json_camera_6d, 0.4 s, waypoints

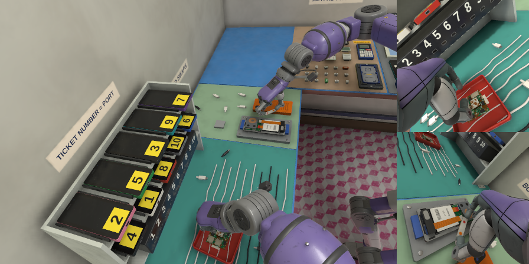R 268 -73 945, 13 69 71, -92 36 -18, 26, tips 17 18 107, 17 74 108, 6 45 63, -10 43 56. L 52 251 669, 15 68 71, 88 24 -42, 12, tips 18 -28 107, 18 -66 108, 6 -44 74, -10 -40 66. Base. Camera 719, -15 -68 -71
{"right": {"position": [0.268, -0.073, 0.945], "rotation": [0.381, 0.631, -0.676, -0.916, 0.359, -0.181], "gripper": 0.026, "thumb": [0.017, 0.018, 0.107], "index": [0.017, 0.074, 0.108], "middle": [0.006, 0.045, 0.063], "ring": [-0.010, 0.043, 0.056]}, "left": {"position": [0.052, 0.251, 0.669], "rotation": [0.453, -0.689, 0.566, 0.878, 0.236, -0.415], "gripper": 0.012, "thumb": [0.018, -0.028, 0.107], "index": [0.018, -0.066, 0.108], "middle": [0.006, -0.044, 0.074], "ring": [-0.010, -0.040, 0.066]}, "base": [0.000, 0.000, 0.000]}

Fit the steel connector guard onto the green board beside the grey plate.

{"right": {"position": [0.236, -0.053, 0.932], "rotation": [0.854, 0.279, -0.440, -0.501, 0.674, -0.543], "gripper": 0.011, "thumb": [0.017, 0.029, 0.104], "index": [0.018, 0.064, 0.105], "middle": [0.006, 0.045, 0.063], "ring": [-0.010, 0.043, 0.056]}, "left": {"position": [0.052, 0.251, 0.669], "rotation": [0.453, -0.690, 0.565, 0.878, 0.237, -0.415], "gripper": 0.012, "thumb": [0.018, -0.027, 0.106], "index": [0.018, -0.066, 0.108], "middle": [0.006, -0.044, 0.075], "ring": [-0.010, -0.040, 0.066]}, "base": [0.000, 0.000, 0.000]}
